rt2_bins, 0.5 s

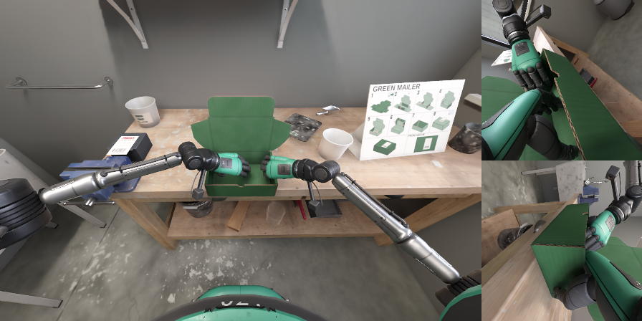R 511 -118 30, 72 6 -69, -4 100 4, 5, tips 16 35 124, 21 55 124, 4 55 126, -13 56 121, -28 58 109. L 496 28 22, 47 -1 -88, -1 100 -1, 75, tips 15 -2 125, 21 -92 126, 4 -92 125, -13 -92 122, -28 -94 107. Base. Head 0 43. Camera 105 -1 502, 70 0 -72, 0 -100 0

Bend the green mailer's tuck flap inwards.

0 149 128 128 128 128 128 255 128 128 128 128 128 128 128 128 128 128 128 128 128 128 128 149 131 120 128 128 128 53 128 128 128 128 128 128 128 128 128 128 128 128 128 128 128 128 128 128 128 128
